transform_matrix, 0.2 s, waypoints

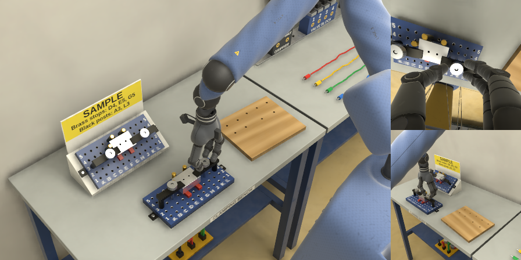R 587 67 961, 0 0 -100, 31 -95 -1, 34, tips 0 -29 177, 15 28 178, -15 28 178. Base. Camera -259 766 2155, 57 -44 -70, -61 -79 1
matrix: 0.950 0.311 -0.002 0.587 0.311 -0.950 0.005 0.067 -0.001 -0.005 -1.000 0.961; gripper: 0.034; thumb: 0.000 -0.029 0.177; index: 0.015 0.028 0.178; middle: -0.015 0.028 0.178
base: 0.000 0.000 0.000

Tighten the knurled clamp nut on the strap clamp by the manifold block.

matrix: 0.731 0.682 -0.004 0.586 0.682 -0.731 0.004 0.066 0.000 -0.006 -1.000 0.961; gripper: 0.035; thumb: 0.000 -0.030 0.177
